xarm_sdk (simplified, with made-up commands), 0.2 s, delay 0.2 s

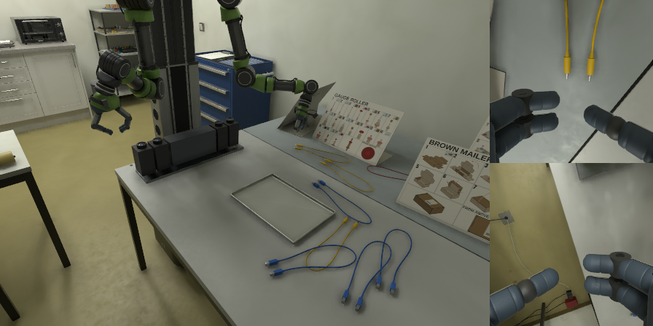R 293 -436 1032, 9 12 -99, 19 97 14, 22, tips 0 -20 130, 12 19 131, -12 18 131. L 376 484 829, -12 10 -99, 35 -93 -14, 22, tips 0 20 130, 12 -19 131, -12 -19 131. Base. Camera 1302 -680 1479, -66 55 -51, 63 77 3
right.set_servo_cartesian([292.7, -435.9, 1032.2, 172.2, 3.9, 168.4])
right.set_gripper_position(146)
right.move_thumb(0.0, -20.1, 129.7)
right.move_index(11.5, 18.9, 130.6)
right.move_middle(-11.5, 18.5, 130.5)
left.set_servo_cartesian([375.9, 484.1, 829.2, -172.1, 4.6, 21.4])
left.set_gripper_position(146)
left.move_thumb(0.0, 20.0, 129.6)
left.move_index(11.5, -18.8, 130.6)
left.move_middle(-11.5, -18.7, 130.8)
base.move(0.0, 0.0, 0.0)

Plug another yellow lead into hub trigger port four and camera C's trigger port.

right.set_servo_cartesian([290.8, -437.2, 1032.3, 172.0, 4.0, 168.4])
right.set_gripper_position(144)
right.move_thumb(0.0, -20.2, 129.6)
right.move_index(11.5, 19.0, 130.5)
right.move_middle(-11.5, 18.2, 130.4)
left.set_servo_cartesian([374.2, 483.1, 830.5, -172.0, 4.4, 21.4])
left.set_gripper_position(148)
left.move_thumb(0.0, 20.4, 129.7)
left.move_index(11.5, -18.5, 130.6)
left.move_middle(-11.5, -18.8, 130.7)
base.move(14.1, 4.4, 0.3)
